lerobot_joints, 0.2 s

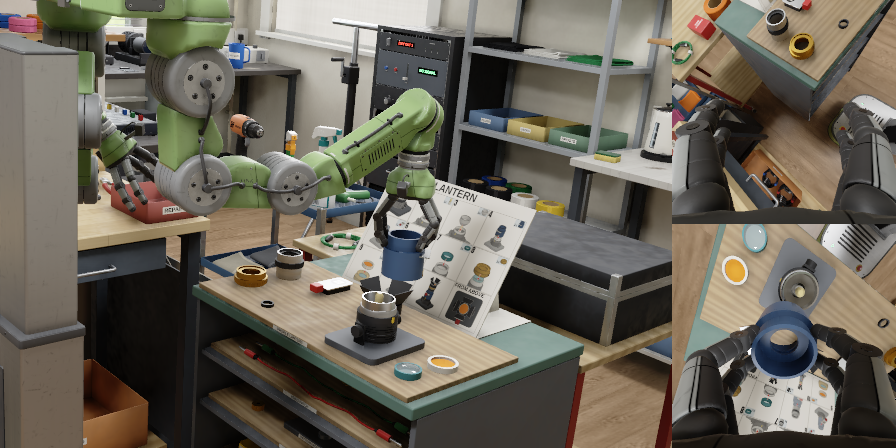R joints 9 4 68 47 105 165 -26, 548 -268 223, 1 1 -100, -54 84 0, 54, tips 20 -32 146, 18 37 147, -18 38 147, -18 -37 147. L joints 62 -45 70 92 111 -155 59, 340 348 201, 52 -37 -77, -76 -62 -22, 126, tips 18 74 147, 18 -74 147, -18 -74 147, -18 74 147. Torso joints 836. Base. Camera -718 -1423 744, 65 70 -28, 74 -66 8
{"right_j1.pos": 8.9, "right_j2.pos": 4.4, "right_j3.pos": 68.1, "right_j4.pos": 46.7, "right_j5.pos": 105.5, "right_j6.pos": 165.0, "right_j7.pos": -26.5, "right_grip.pos": 43, "right_thumb_x.pos": 19.5, "right_thumb_y.pos": -32.4, "right_thumb_z.pos": 145.6, "right_index_x.pos": 18.4, "right_index_y.pos": 37.3, "right_index_z.pos": 146.8, "right_middle_x.pos": -18.4, "right_middle_y.pos": 37.7, "right_middle_z.pos": 147.2, "right_ring_x.pos": -18.4, "right_ring_y.pos": -37.3, "right_ring_z.pos": 146.8, "left_j1.pos": 62.3, "left_j2.pos": -44.7, "left_j3.pos": 70.0, "left_j4.pos": 92.1, "left_j5.pos": 110.5, "left_j6.pos": -155.1, "left_j7.pos": 59.2, "left_grip.pos": 100, "left_thumb_x.pos": 18.4, "left_thumb_y.pos": 74.0, "left_thumb_z.pos": 146.6, "left_index_x.pos": 18.4, "left_index_y.pos": -74.1, "left_index_z.pos": 146.5, "left_middle_x.pos": -18.4, "left_middle_y.pos": -74.1, "left_middle_z.pos": 146.5, "left_ring_x.pos": -18.4, "left_ring_y.pos": 74.1, "left_ring_z.pos": 146.5, "t1.pos": 836.5, "forward.pos": 0.0, "left.pos": 0.0, "turn_left.pos": 0.0}

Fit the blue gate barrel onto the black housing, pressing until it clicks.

{"right_j1.pos": 9.5, "right_j2.pos": -3.6, "right_j3.pos": 75.4, "right_j4.pos": 47.0, "right_j5.pos": 104.5, "right_j6.pos": 165.9, "right_j7.pos": -5.0, "right_grip.pos": 31, "right_thumb_x.pos": 18.7, "right_thumb_y.pos": 8.5, "right_thumb_z.pos": 126.1, "right_index_x.pos": 18.4, "right_index_y.pos": -23.9, "right_index_z.pos": 110.9, "right_middle_x.pos": -18.4, "right_middle_y.pos": -23.4, "right_middle_z.pos": 111.0, "right_ring_x.pos": -18.4, "right_ring_y.pos": 23.4, "right_ring_z.pos": 110.9, "left_j1.pos": 62.3, "left_j2.pos": -44.6, "left_j3.pos": 69.9, "left_j4.pos": 92.1, "left_j5.pos": 110.4, "left_j6.pos": -155.0, "left_j7.pos": 59.2, "left_grip.pos": 100, "left_thumb_x.pos": 18.4, "left_thumb_y.pos": 74.0, "left_thumb_z.pos": 146.6, "left_index_x.pos": 18.4, "left_index_y.pos": -74.1, "left_index_z.pos": 146.5, "left_middle_x.pos": -18.4, "left_middle_y.pos": -74.1, "left_middle_z.pos": 146.5, "left_ring_x.pos": -18.4, "left_ring_y.pos": 74.1, "left_ring_z.pos": 146.5, "t1.pos": 836.5, "forward.pos": 0.0, "left.pos": 0.0, "turn_left.pos": 0.0}
